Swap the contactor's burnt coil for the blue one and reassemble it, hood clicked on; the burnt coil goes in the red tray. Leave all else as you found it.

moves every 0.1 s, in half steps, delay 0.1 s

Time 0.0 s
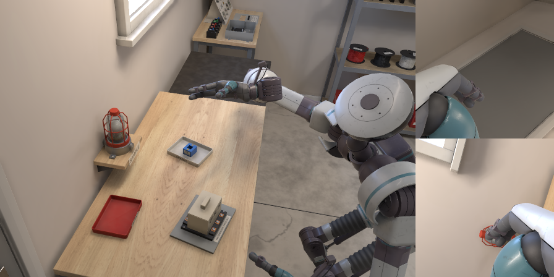C537 R507664531426488433434537566119t521486652i530630654m506630655e568714646 L541710384409482538533527590119t521513652i530370654m506370654e667821402

hold
E490500
E465500
E435500
E414500
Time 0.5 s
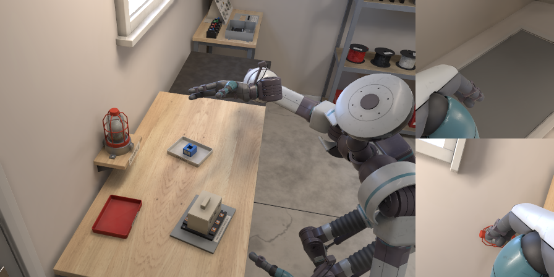C537 R507664531426488433434536566119t521486652i530630654m506630655e568714646 L541710384409482538533527590119t521513652i530370654m506370654e667821402

E414500
E436501
hold
hold
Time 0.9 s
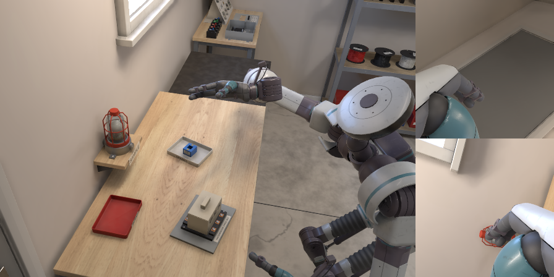C537 R507664531426488433434536566119t521486652i530630654m506630655e568714646 L541710384409482538533528590119t521513652i530370654m506370654e667821402

hold
hold
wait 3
R500496500 L500496500
R502484500e493506490 L502486500e487494513
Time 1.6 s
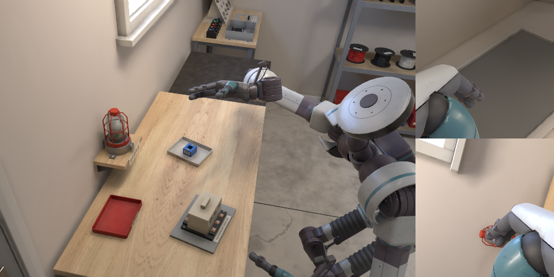C537 R507664531426488433434536566119t521486652i530630654m506630655e568714646 L541710384409482538533528590119t521513652i530370654m506370654e667821402

R502472500e491504485 L502472500e483484523
R502462500e495492486 L500462500e483472523
R502454500500500502500e495480486 L500454500e481466519
R502444500e493474484 L502444500500500502500e475462515
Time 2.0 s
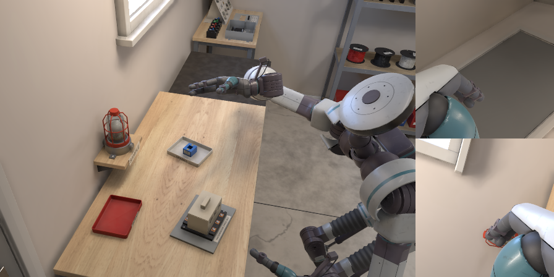C537 R508659532426488433434536566119t521486652i530630654m506630655e567714644 L541705384409482538533528590119t521513652i530370654m506370654e664817405

R500448500e495472486 L500446502e477460511
R500454500e499470490 L500454502e485462511
R500458500e500470492 L500458500e489462511
R500456500e500468492 L500456500e489460509
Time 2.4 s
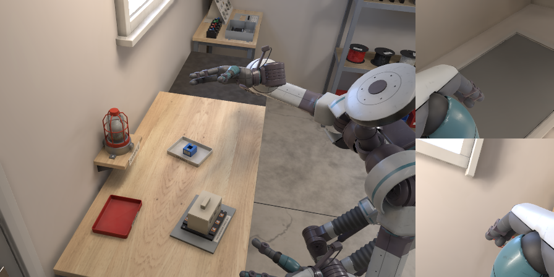C537 R508648531427488433434536566119t521486652i530630654m506630655e566708641 L542694385409482538532528590119t521513652i530370654m506370654e659809408

R500456500e500466494 L500456500e489460509
R500458500e502466496 L500460500e491462510
R500458500e500466494 L500460500e491462510
R500460500e502468494 L500460500e493462510
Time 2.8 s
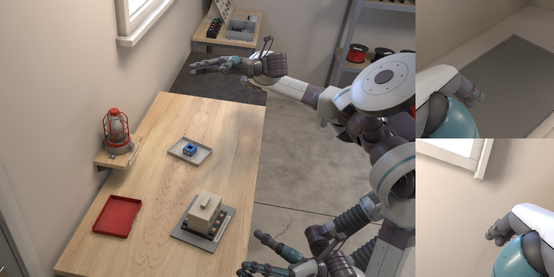C537 R508638532427487433434536566119t521486652i530630654m506630655e566701640 L542685384409482538532528590119t521513652i530370654m506370654e657801410

R502458500e502464496 L500458500e491460510
R500458500e502464496 L500458500e491460510
R500458500e502464496 L500458500e491460510
R500458500e502464494 L500456500e491458510
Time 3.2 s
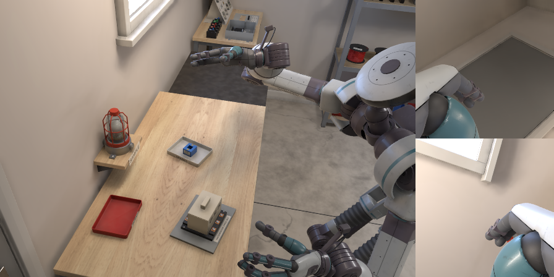C537 R508629532427487433434536566119t521486652i530630654m506630655e567693639 L542676384409482538532528590119t521513652i530370654m506370654e656793412

R500458500e504464496 L500458500e493458512
R500460500e506464496 L500458500e495458514
R500460500e506466496 L500462500e497458516
R498466500e508468498 L500466500e501460518
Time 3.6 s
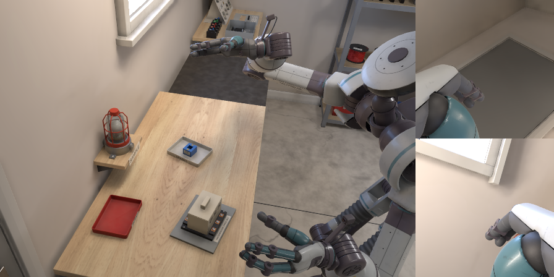C537 R508620532427487433434536566119t521486652i530630654m506630655e568686638 L542667384409481538532528590119t521513652i530370654m506370654e654784414

R496478500e510474501 L498478500e507464520
R496492500e506490498 L498492500500500498500e505478518
R496502500500500498500e500504496 L498502500
hold
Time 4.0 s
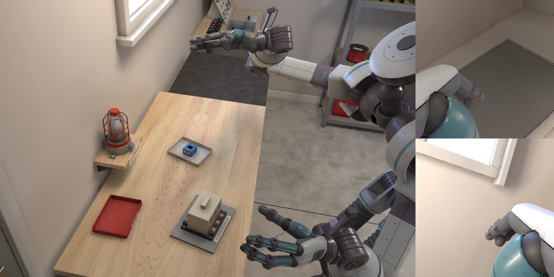C537 R508615532426487433434536566119t521486652i530630654m506630655e570681638 L542662384409482538532528590119t521513652i530370654m506370654e655777418

hold
hold
hold
R507518490508496498500t500503501i500497501m500497500
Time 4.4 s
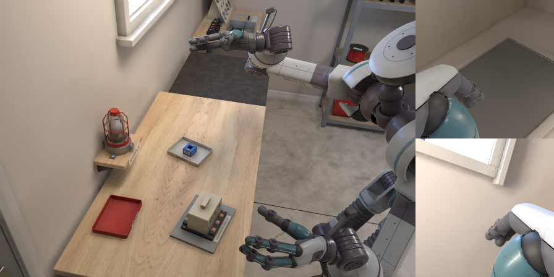C537 R507616531426488433434536566119t521486652i530630654m506630655e569682637 L541663384409482538533528590119t521513652i530370654m506370654e655777418

R511538479518492495500t500506501i500494501m500493500
R516558469526488491500t500509501i500491501m500491500
R518566463531486490500i500490500m500490500
R520574459533484490500t500505500i500496500m500495500 L500500500
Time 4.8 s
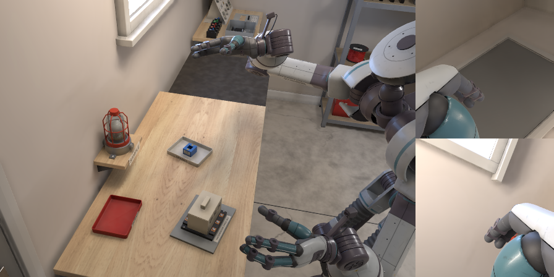C537 R509624527430498429432531566110t522493653i530623655m506624654e570682638 L541663384409482538533528590119t521513652i530370654m506370654e655777418

R520574459533482490500t500505500i500497500m500495500
R520574459535482490500t500511501i500495501
R520574459535484488500t500501500i500500499m500499500
R520574457535484488500t500504500i500499500m500498500
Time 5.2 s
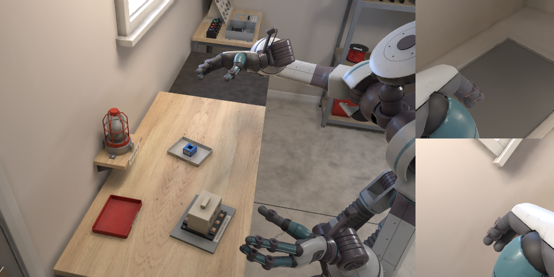C537 R514641518439521423426521564095t522501653i530616655m506617654e570683638 L541663384409482538533528590119t521513652i530370654m506370654e655777418

R518574455535482488500t500497499i500501499m500499500
R518574455535482490500
R518574455535484490500t500497500m500501500
R518576455535484488500
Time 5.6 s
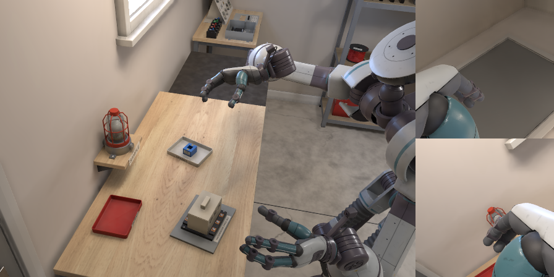C537 R518657509451544425420511559094t522501653i530615654m506615654e567683634 L541663384409482538533528590119t521513652i530370654m506370654e655777418

R518574455533484488500
R518576455533484490500
R518574455535482490500
R516568459535482490500
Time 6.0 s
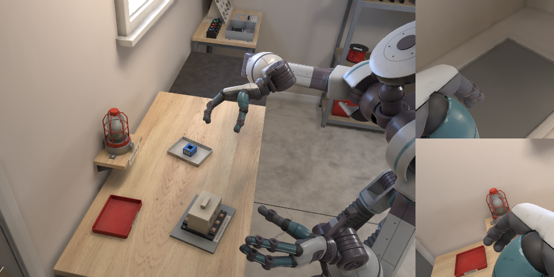C537 R523674500463565434415505552096t521500653i530616654m506616654e562683627 L541663384409482538532528590119t521513652i530370654m506370654e655777418

R514564465533484490500
R512570471529488490500
R511580475520490493500
R509594478510494497500e499530486
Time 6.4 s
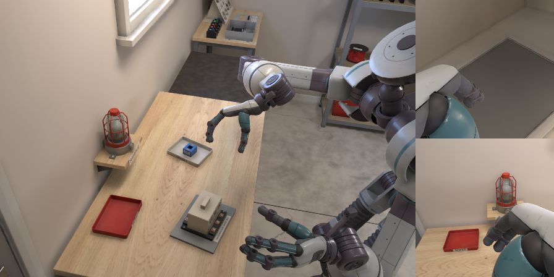C537 R526690493476582447409500542096t521500653i530616654m506616654e558683618 L541663384409482538532528590119t521513652i530370654m506370654e655777418

R507606486
R504608494
R504606498
R500588500
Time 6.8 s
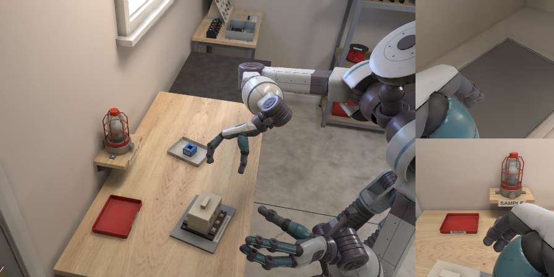C537 R528711489478584451408500540096t521500653i530616654m506616654e559692617 L541663384409482538533528590119t521513652i530370654m506370654e655777418

R500568500
R500536500
R500512500
hold
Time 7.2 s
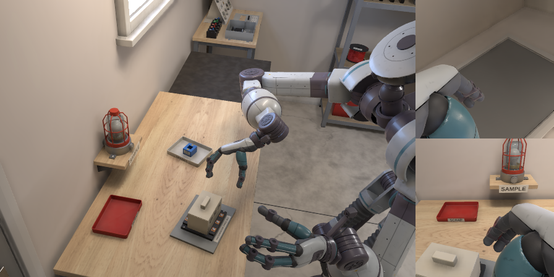C537 R528726489478584451408500540096t521500653i530616654m506616654e561699618 L541663384409482538533528590119t521513652i530370654m506370654e655777418

hold
R485508485
R466516466
R451524449
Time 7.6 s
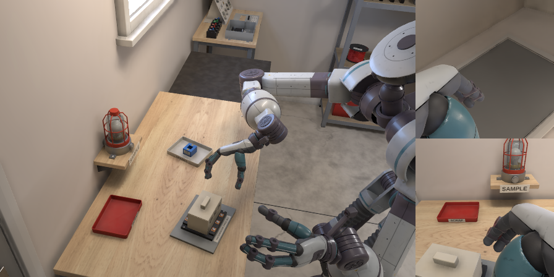C537 R526727488478584451408500540096t521500653i530616654m506616654e561700617 L541662385409482538533528590119t521513652i530370654m506370654e655777418

R445530443502500498500
R455534450
R468536458t500501500i500497500m500498500
R480540469498502502500t500505500i500493500m500495500
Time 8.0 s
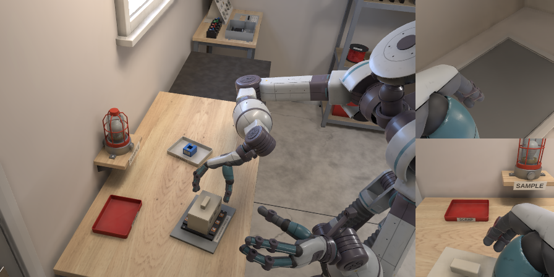C537 R515734477479585452408500540095t521500653i530615654m506616654e557702607 L541663384409482538532527590119t521513652i530370654m506370654e655777418

R485544473t500508500i500490500m500491500
R489544475t500510500i500490500m500490500
R491538477t500511500m500489500
R495524486t500511500i500499500m500495500
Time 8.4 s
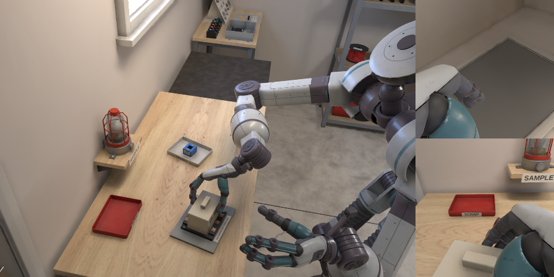C537 R512743471478585451409500541077t522509653i530606654m506607654e557707601 L541662385409482538533528590119t521513652i530370654m506370654e655777418

Rt500506500i500493500m500498500
Rt501525498i500481499m500492499
Rt503542492i500469496m500485497
Rt504547490i499467495m500483497
Rt504550488i499464493m500481496
